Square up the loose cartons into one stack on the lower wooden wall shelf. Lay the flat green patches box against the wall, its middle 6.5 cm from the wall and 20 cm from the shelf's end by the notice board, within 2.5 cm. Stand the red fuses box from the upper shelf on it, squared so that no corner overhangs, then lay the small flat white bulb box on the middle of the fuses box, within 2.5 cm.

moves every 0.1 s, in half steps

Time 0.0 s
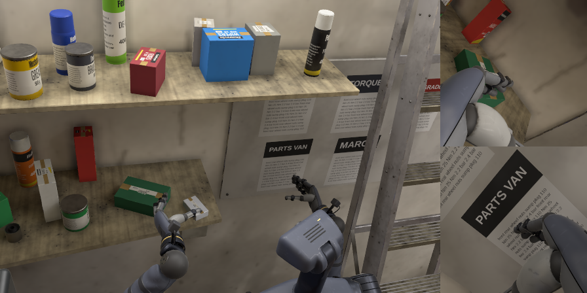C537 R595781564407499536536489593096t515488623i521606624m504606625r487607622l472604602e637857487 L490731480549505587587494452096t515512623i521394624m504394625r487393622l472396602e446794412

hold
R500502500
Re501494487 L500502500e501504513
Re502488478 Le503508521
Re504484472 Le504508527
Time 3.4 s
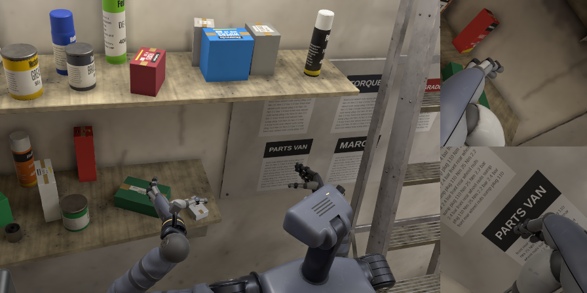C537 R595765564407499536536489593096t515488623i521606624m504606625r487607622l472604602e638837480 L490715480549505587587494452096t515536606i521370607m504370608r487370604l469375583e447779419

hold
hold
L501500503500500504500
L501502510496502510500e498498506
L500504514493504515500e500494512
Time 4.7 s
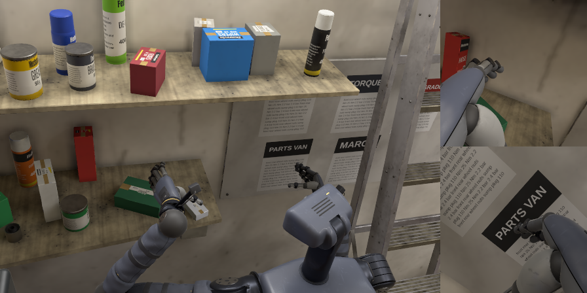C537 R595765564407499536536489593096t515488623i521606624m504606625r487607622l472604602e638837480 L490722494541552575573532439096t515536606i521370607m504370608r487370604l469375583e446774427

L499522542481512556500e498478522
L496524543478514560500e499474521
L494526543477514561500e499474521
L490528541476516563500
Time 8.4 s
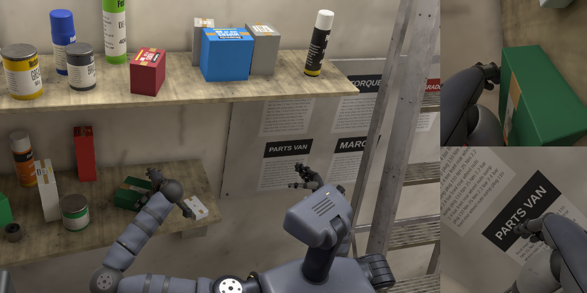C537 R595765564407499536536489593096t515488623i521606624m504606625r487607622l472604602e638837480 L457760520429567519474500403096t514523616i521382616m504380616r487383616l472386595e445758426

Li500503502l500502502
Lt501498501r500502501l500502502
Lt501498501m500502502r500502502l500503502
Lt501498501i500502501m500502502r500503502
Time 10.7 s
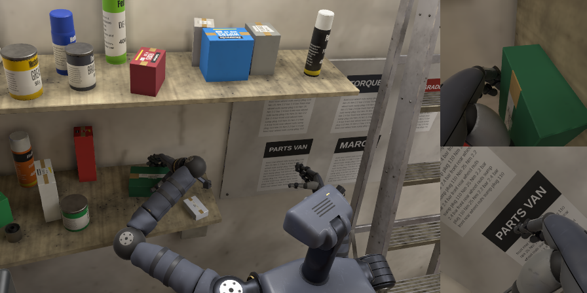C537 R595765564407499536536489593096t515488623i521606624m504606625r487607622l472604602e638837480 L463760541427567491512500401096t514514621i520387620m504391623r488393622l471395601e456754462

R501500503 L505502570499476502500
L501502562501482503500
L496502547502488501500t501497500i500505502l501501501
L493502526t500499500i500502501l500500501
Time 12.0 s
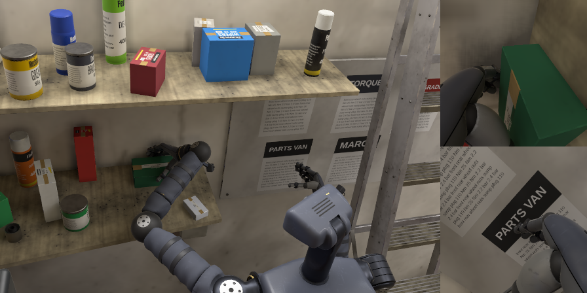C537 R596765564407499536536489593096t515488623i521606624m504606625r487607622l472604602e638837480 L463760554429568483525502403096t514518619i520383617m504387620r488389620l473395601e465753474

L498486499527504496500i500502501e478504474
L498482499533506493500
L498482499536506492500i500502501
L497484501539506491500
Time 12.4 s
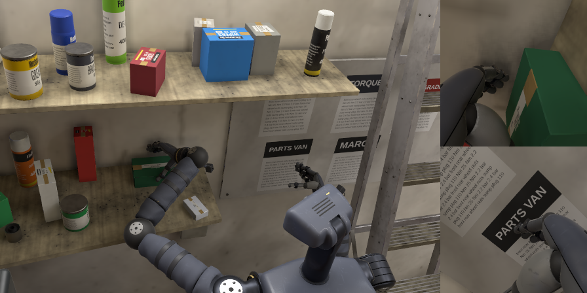C537 R595765564407499536536489593096t515488623i521606624m504606625r487607622l472604602e638837480 L463757554431573501523523405096t515518619i520384618m504387620r488389620l473395601e460755468

L494484501539506491500
L493484503539506491500
L492486505538506493500t500499500
L492488505538506493500
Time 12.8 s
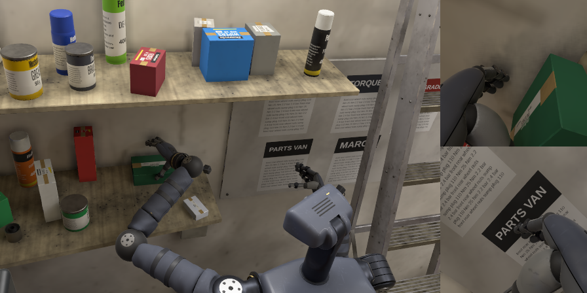C537 R596765564407499536536489593096t515488623i521606624m504606625r487607622l472604602e638837480 L462753556436573525521548415096t514518619i520385618m504387620r488388620l473395601e455759461

L493488503535506494500
L493490503530506493500
L496496502519504496500
L499500502
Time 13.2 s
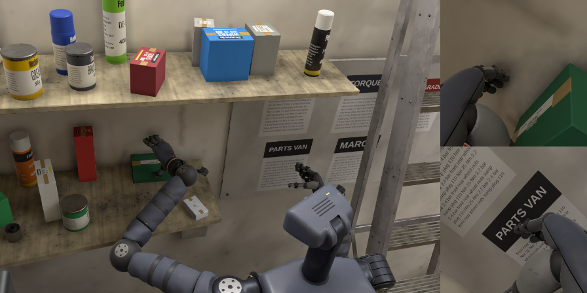C537 R595765564407499536536489593096t515488623i521606624m504606625r487607622l472604602e638837480 L461751557441568543520564426096t514519618i520385618m504387620r488388620l472394601e452763455

Lt500498501
hold
L500500500l500500499
L504492483e495490490
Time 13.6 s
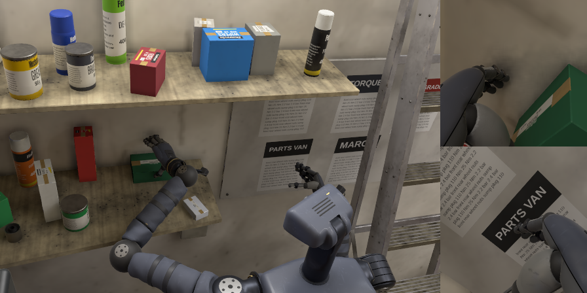C537 R596765564407499536536489593096t515488623i521606624m504606625r487607622l472604602e638837480 L461751557441568543520564426096t514518619i520385618m504387620r488388620l473395602e452763455

L508480462l500500499e491484480
L514466438502498497500t501502499m500498499r500496497l499492495e486484470
L517456421505498492500t501500501i501503502m500501502r500506502l499499500e484484461
L518448409510496485500t501493504i501511506m500509505r500506503
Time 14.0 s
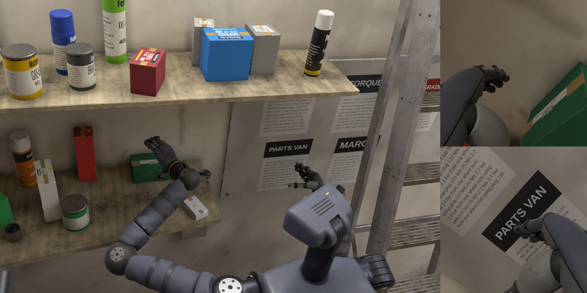C537 R595765564407499536536489593096t515488623i521606624m504606625r487607622l472604602e638837480 L464745545442569544522565427096t514518619i520386619m504386620r488388619l472393601e450760449

L515446405511496479500t501493504i501508505m500504503r500502501l499501501
L513444406514494474500t500496502i500502501m499500500r500501501l499499500
L510442407516494472500t500501500i500502501m500502501r500503501l500501500
L510442407516494472500t500499501i500503502m500504502r500504501
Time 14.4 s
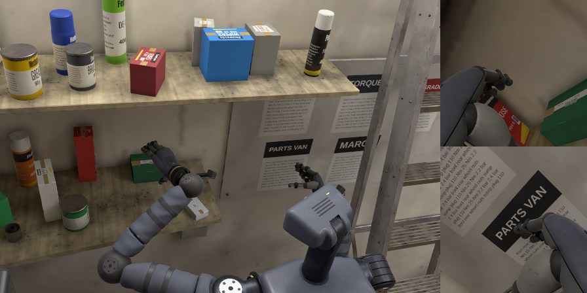C537 R595765564407499536536489593096t515488623i521606624m504606625r487607622l472604602e638837480 L467733525453573550536567436096t515512623i521392623m504391623r488393621l472396603e447757440

L510442407517494470500t500498501e493478460
L511440408517494470500t500499500i500501500m500499500e495474463
L510436409517494470500t500494502i500502501m500501501l500499500
L507432414517494470500t500498501m500503500
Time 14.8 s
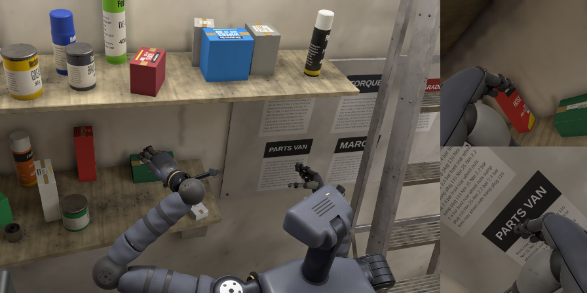C537 R595765564407499536536489593096t515488623i521606624m504606625r487607622l472604602e638837480 L470720506466575558553565446096t515510623i521398625m504393625r488396622l472397603e446752432

L503428421518494469500t500500501i500498499m500503500l500502501e502462478
L500420429518494469500m500501500l500501500e505448470
L498414432518494469500t500501500e509444475
L497410438518494469500l500501501e512444481
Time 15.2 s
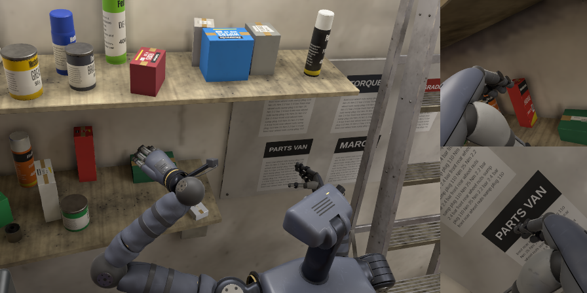C537 R595765564407499536536489593096t515488623i521606624m504606625r487607622l472604602e638837480 L470703490481572566570558457096t515510623i521396625m504396625r488396622l472398603e447742427

L495406449518494469500e516440486
L493400460519494470500l500501501e519438489
L490398467519494470500l500499499e523436486
L486396474518494471500l500498499e526434488
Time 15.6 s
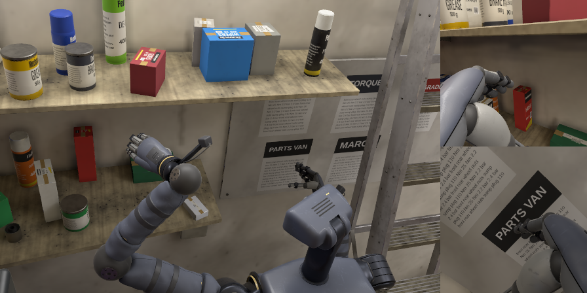C537 R595765564407499536536489593096t515488623i521606624m504606625r487607622l472604602e638837480 L469682481494566575583545468096t515510624i521396625m504396625r488396622l472399604e451729424

L483396478518494471500e530434498
L485396483518494471500e535434508
L484396488517494473500e540434511
L483396489517492473500e547432511
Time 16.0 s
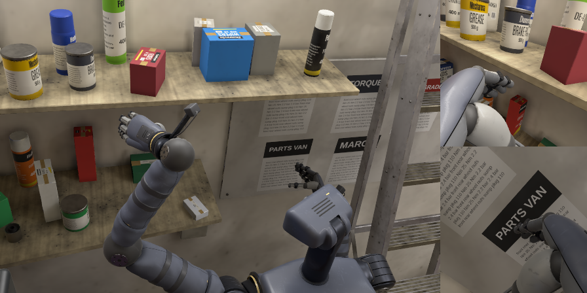C537 R595765564407499536536489593096t515488623i521606624m504606625r487607622l472604602e638837480 L466659478504556583593529476096t515510624i521396624m504396625r488396622l472397603e458715425

L482396491518492471500e554430508
L480396494518494471500
L477398502520494472500
L472416522519494474500
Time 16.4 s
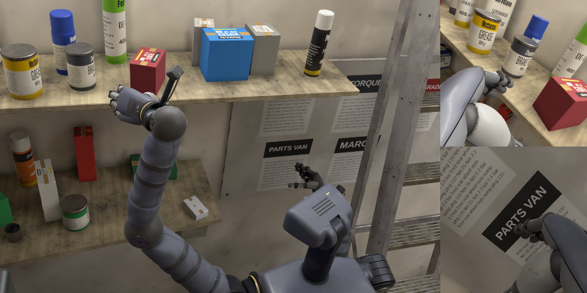C537 R595765564407499536536489593096t515488623i521606624m504606625r487607622l472604602e638837480 L462637477511543589598511482096t515510624i521396624m504396625r488396622l472397603e472699427

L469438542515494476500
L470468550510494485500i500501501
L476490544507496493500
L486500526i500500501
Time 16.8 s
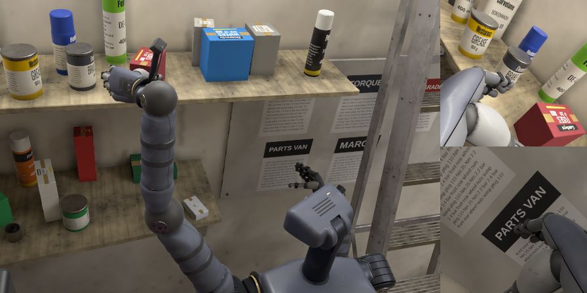C537 R596765564407499536536489593096t515488623i521606624m504606625r487607622l472604602e638837480 L457628485513535593599501486096t515510624i521397625m504396625r488396622l472397603e481692430

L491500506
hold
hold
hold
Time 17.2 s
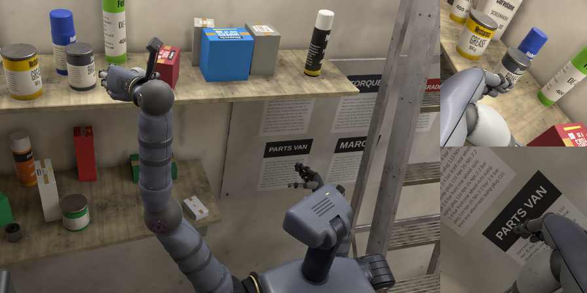C537 R595765564407499536536489593096t515488623i521606624m504606625r487607622l472604602e638837480 L456628486513534593599500486096t515510624i521398625m504396625r488396622l472397603e481692431

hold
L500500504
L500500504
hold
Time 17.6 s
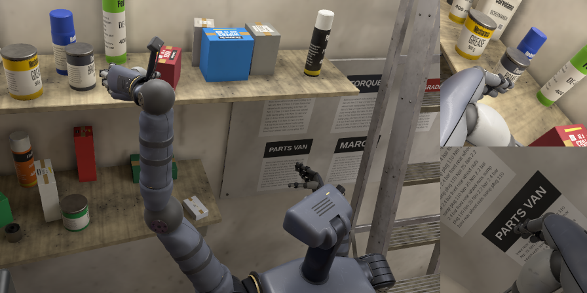C537 R595765564407499536536489593096t515488623i521606624m504606625r487607622l472604602e638837480 L456628487513534593599500486096t515510624i521398625m504396625r488396622l472397603e481692431

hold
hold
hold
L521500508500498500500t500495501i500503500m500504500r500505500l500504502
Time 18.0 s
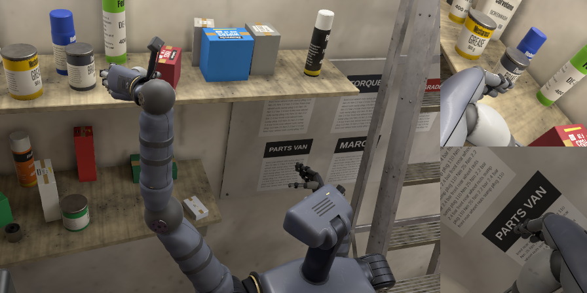C537 R596765564407499536536489593096t515488623i521606624m504606625r487607622l472604602e638837480 L456628487513534593599501486096t515510624i521398625m504396625r488396622l472397603e481692431

L540502519500496500500i500503500
L555502528500496500500m500504500
L559504538498496499500l500498499e506500516
L547512553e502504523
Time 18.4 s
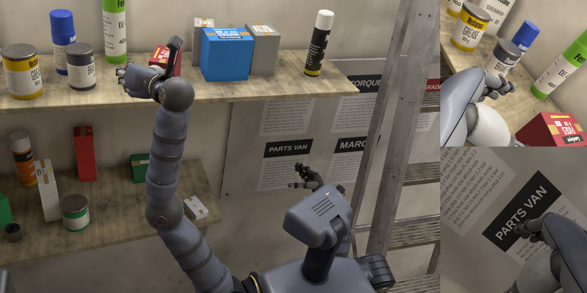C537 R595765564407499536536489593096t515488623i521606624m504606625r487607622l472604602e638837480 L466629492510534593599500489087t515505625i521405627m504400625r488400622l472400605e482693434

L527520565500498500500t500501500i500494498l500494497e494512532
L513524572t500495501m500501500e492516535
L506524573t500499500l500499500
L506520565i500497499l500504502
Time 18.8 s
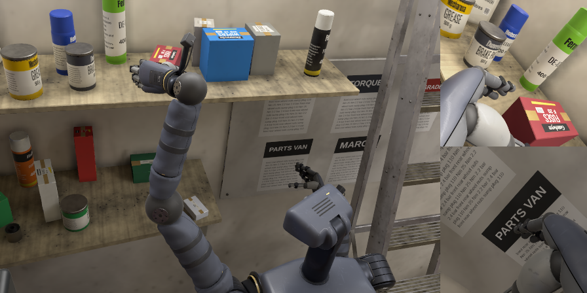C537 R595765564407499536536489593096t515488623i521606624m504606625r487607622l472604602e638837480 L470633507509534594600500490085t515503625i521403627m504401625r488400622l472396602e480695441

L507512556t500502499l500503502
L508508548l500501500
L507506538
L503504521t500494501i500495499m500501500r500504500l500504502
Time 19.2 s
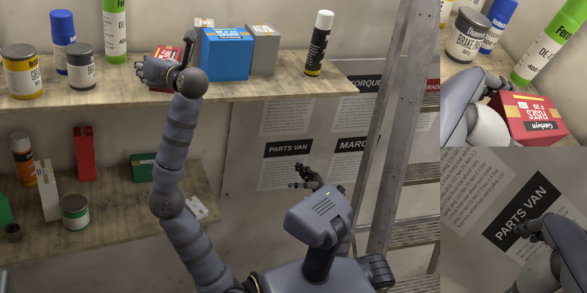C537 R596765564407499536536489593096t515488623i521606624m504606625r487607622l472604602e638837480 L471636517509534594600500490087t515505624i521404627m504401625r488400622l472399604e482696447

Lt500488502i500498500m500503500
Lt500502500i500499499m500499500r500499500l500501501
Lt500504499i500498499m500503500r500503500l500495498
Li500494498m500511500r500512500l500502501
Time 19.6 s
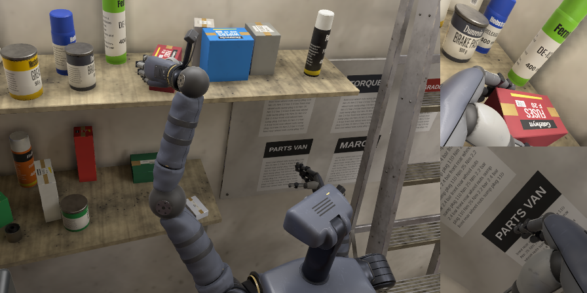C537 R596765564407499536536489593096t515488623i521606624m504606625r487607622l472604602e638837480 L471636518509534594600500490085t515502625i521402626m504403625r488403622l472400604e482696447

Lt500502500r500512500l501510504
Lm500512500r500511500l500511504
Lt500494501i500505501m500498500r500497500l500503501
Lt500485501i500509502m500498500
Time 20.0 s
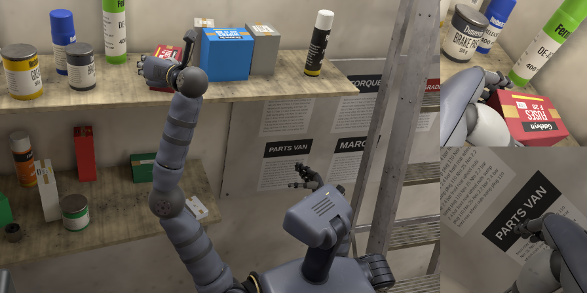C537 R595765564407499536536489593096t515488623i521606624m504606625r487607622l472604602e638837480 L471636519509534594600500490083t515504625i521398625m504414626r488415622l473412610e482697447

Lt501478500i500512502m500500499
Lt501481500i500509501m500503499r500499500
Lt500484499i500508500m500506499r500502500l500501500
L497500501t499485499i500506500m500509500
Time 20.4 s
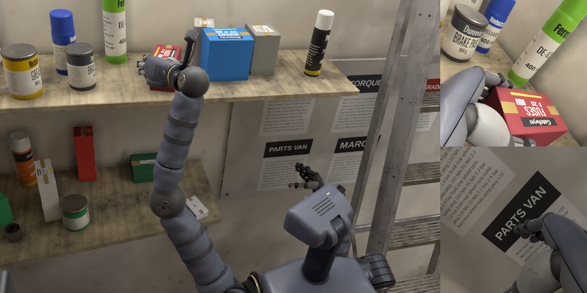C537 R596765564407499536536489593096t515488623i521606624m504606625r487607622l472604602e638837480 L471636519509534594600500490065t517492625i521411627m504412625r488411622l473410609e482697447

Lt498485499r500502500
Lt498483498m500508499r500502500
Lr500502500l500499500
Lt497483498r500502500
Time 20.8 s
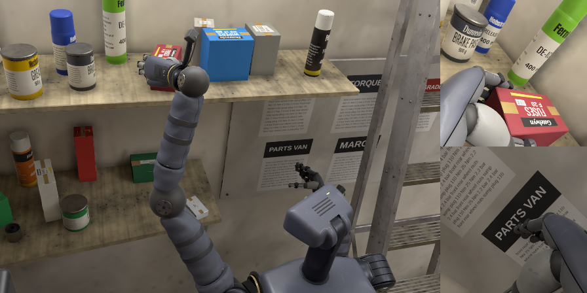C537 R596765564407499536536489593096t515488623i521606624m504606625r487607622l472604602e638837480 L471636519509534593600500490064t517492625i521412627m504413625r488413622l473411609e482696447

Lr500502500
L498500496
L496500495
L496500495
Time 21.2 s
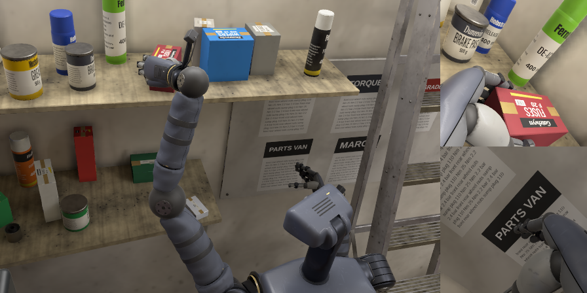C537 R596765564407499536536489593096t515488623i521606624m504606625r487607622l472604602e638837480 L471636518509534594600500490064t516492625i521412627m504413625r488413622l473410609e482696447

hold
hold
hold
L500490493
L501478487
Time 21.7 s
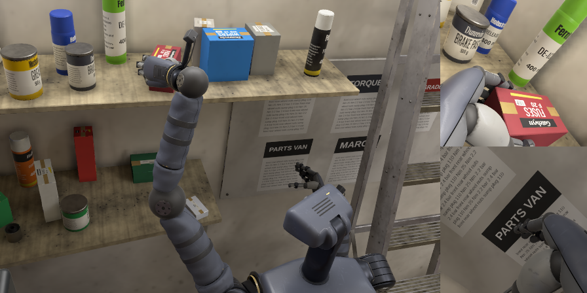C537 R595765564407499536536489593096t515488623i521606624m504606625r487607622l472604602e638837480 L471635518509534593600500490064t515492625i520412627m504413625r488413622l473410609e482696447

L506470483
L510468480
L509478487
hold
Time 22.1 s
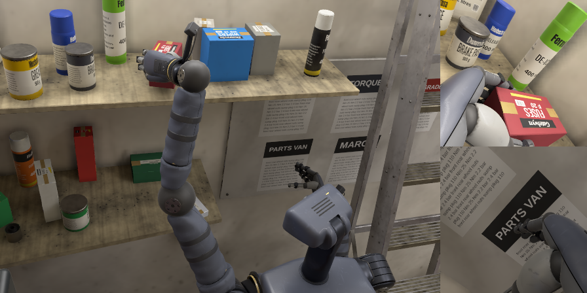C537 R596765564407499536536489593096t515488623i521606624m504606625r487607622l472604602e638837480 L472630514509534593599500490064t514492625i520412627m503413625r488413622l473410609e488692445

hold
hold
hold
hold
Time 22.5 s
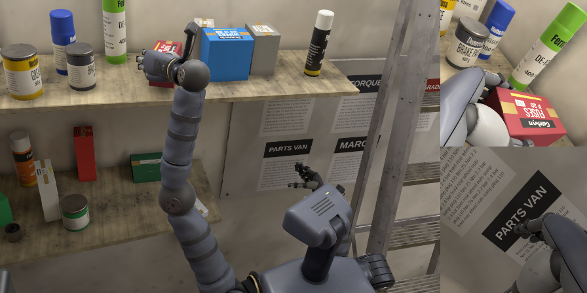C537 R595765564407499536536489593096t515488623i521606624m504606625r487607622l472604602e638837480 L471630515509534593600500490064t514492625i520412627m503413625r488413622l473410609e488692445

L505496496
L507496497t501483499m501508499
hold
hold
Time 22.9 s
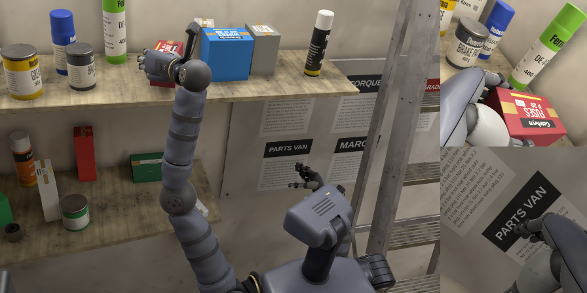C537 R596765564407499536536489593096t515488623i521606624m504606625r487607622l472604602e638837480 L472630515509534593600500490064t515492625i520412627m504413625r488413622l473410609e489691445

hold
L505496477500506500500
L512492451502514501500
L517488421502522501500
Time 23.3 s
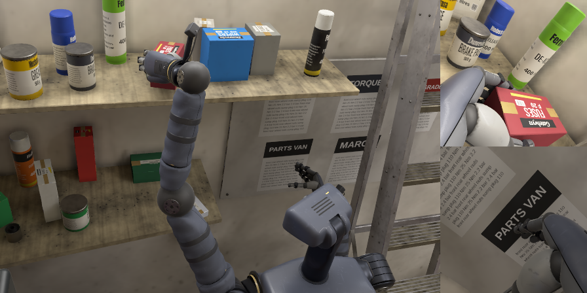C537 R595765564407499536536489593096t515488623i521606624m504606625r487607622l472604602e638837480 L473629511513534593599500486064t515492625i520412627m504413625r488413622l473410609e487692443

L519486400500528500500e479500451
L519486391500532500500e485498445
L521492392502532501500
L521512404502536501500
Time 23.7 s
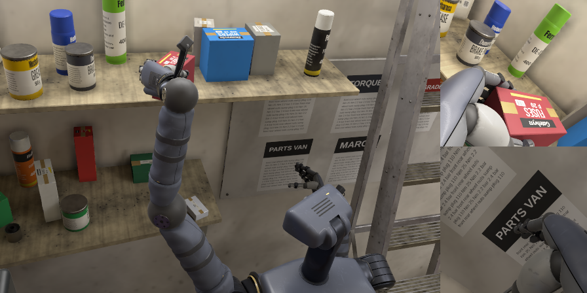C537 R595765564407499536536489593096t515488623i521606624m504606625r487607622l472604602e638837480 L478627489533534588593501464064t515492625i520412627m504413625r488413622l473410609e483692433

L516534423502538501500
L505566451500540500500
L495592475500538500500e410584504
L488608497500536500500e406604495
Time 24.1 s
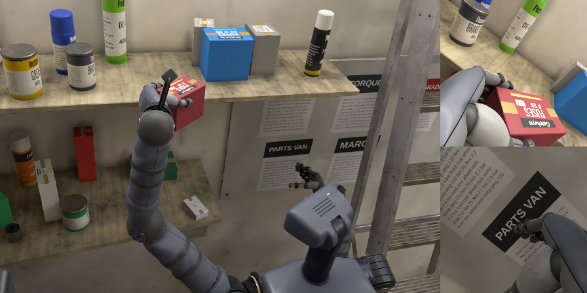C537 R596765564407499536536489593096t515488623i521606624m504606625r487607622l472604602e638837480 L482639476556533576580502440064t515492625i520412627m504413625r488413622l473410609e467704431

L488614507499534502500e417612497
L492614509499534502500
L495612511500532500500
L494612513500532500500
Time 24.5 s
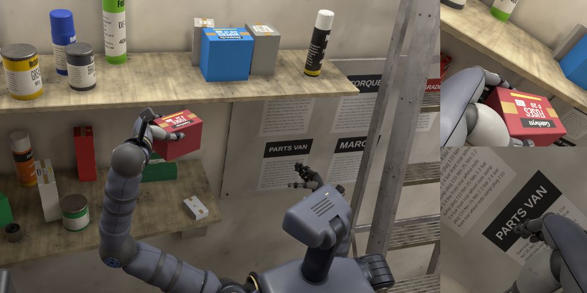C537 R595765564407499536536489593096t515488623i521606624m504606625r487607622l472604602e638837480 L480664477572533561564503423064t515492625i520412627m504413625r488413622l473410609e452729430

L490614515499532502500
L488612523499532502500e472604432
L485608531500530500500
L484604544500526500500
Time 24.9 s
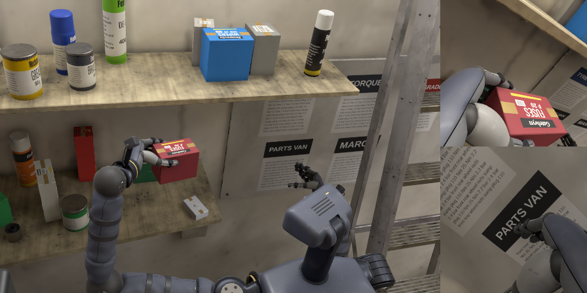C537 R595765564407499536536489593096t515488623i521606624m504606625r487607622l472604602e638836480 L478687481584534543544504410064t515492625i520412627m504413625r488413622l473410609e445750416

L483598556500524500500
L480590568500520500500
L477582580498516499500
L474570590498512499500
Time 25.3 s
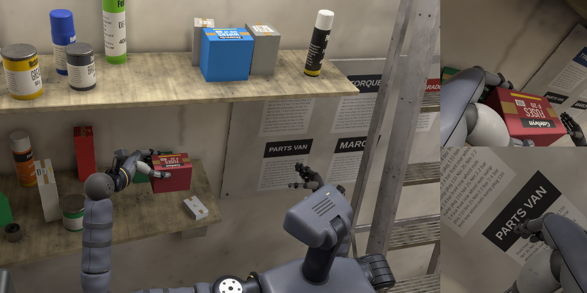C537 R596765564407499536536489593096t515488623i521606624m504606625r487607622l472604602e638836480 L474707494589534530530504405064t515492625i520412627m504413625r488413622l473410609e446756407

L473560594500508500500
L471550598500504500500
L472540600500502500500e499506575
L472534603e502502582
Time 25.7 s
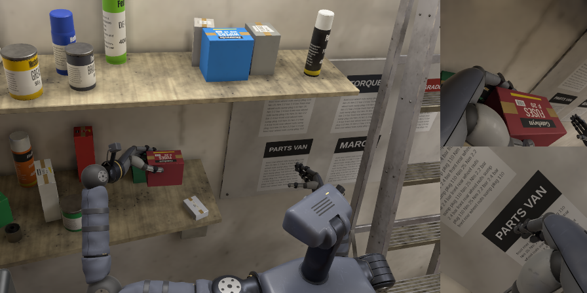C537 R595765564407499536536489593096t515488623i521606624m504606625r487607622l472604602e638836480 L468718514591534525525503403064t515492625i520412627m504413625r488413622l473410609e445758421

Re501502503 L474530604e507502585
L474532604
L472530603
L472530603
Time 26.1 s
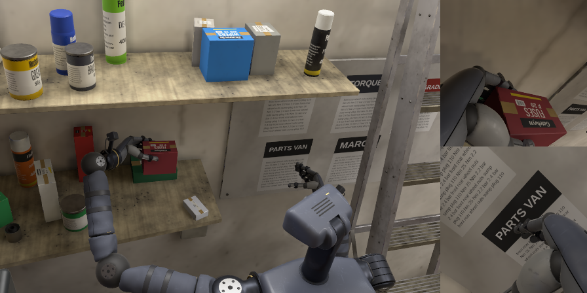C537 R595765564407499536536489593096t515488623i521606624m504606625r487607622l472604602e638837480 L461726537591534525525504403064t515492625i520412627m504413625r488413622l473410609e447759441

L473528599
L479528581
L485530561
L492528535
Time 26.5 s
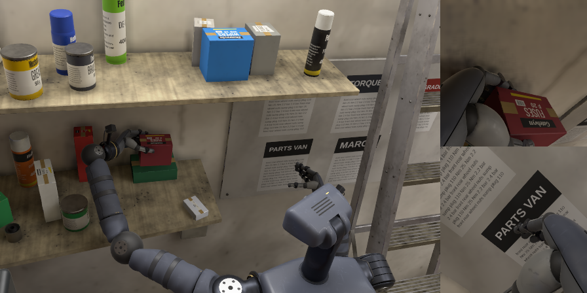C537 R595765564407499536536489593096t515488623i521606624m504606625r487607622l472604602e638837480 L456733555591534525525503403064t515492625i520412627m504413625r488413622l473410609e454756458

L496526514
L494528506
L491522506t501487500i500502500m501506500
Lt500496500i500501500m500502500r500501500
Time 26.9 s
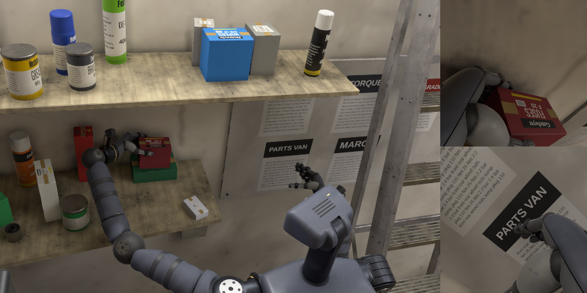C537 R596764563407499536536489593096t515488623i521606624m504606625r487607622l472604602e638837480 L455738556590535526526505404064t515493625i521412627m505414626r488413622l473410609e454759459

Lt500501500i500499500m499499500r500499500l500499500
Lt500501500i500497500m499497499r500497500l500497499
Lt500502500i500496500m499495499r500496500l500496499
Lt500502500i500495500m499493499r500495500l500495498
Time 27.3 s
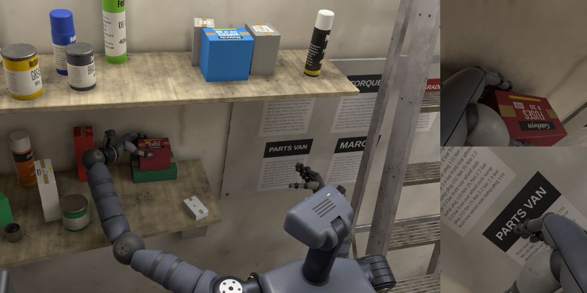C537 R596764563407499536536489593096t515488623i521606624m504606625r487607622l472604602e638837480 L455738556590535526526505404069t515497625i521410627m505414626r488411622l473408608e454759459

Lt500506500i500493500m499488499r500493500l499495498
Lt500506500i500495499m499486499
Lt500504500i500499499m499485498
Lm499486497
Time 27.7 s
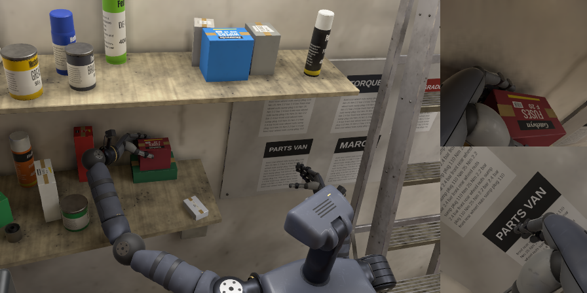C537 R596764563407499536536489593096t515488623i521606624m504606625r487607622l472604602e638837480 L456738555590534526526504404081t515503625i521404626m504409627r488404622l472404607e454759459

Lm500487497
Lm500487497
Lm500487497
L491506511
Lm500487497
L492502509m500487497
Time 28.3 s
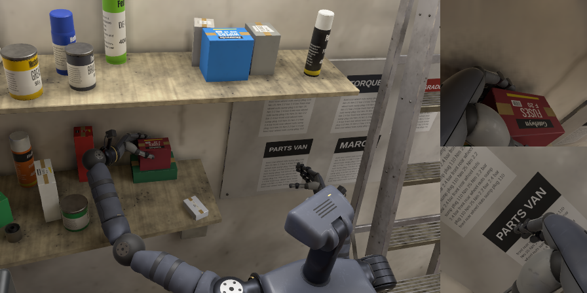C537 R596764563407499536536489593096t515488623i521606624m504606625r487607622l472604602e638837480 L456738555590534526526504404083t515503625i521404626m504405626r488404622l472404607e454759459

L490490501500498500500m500487496
L488476492500494500500e490486475
L481464488500484500500e484486466
L474460488500476500500e484488461
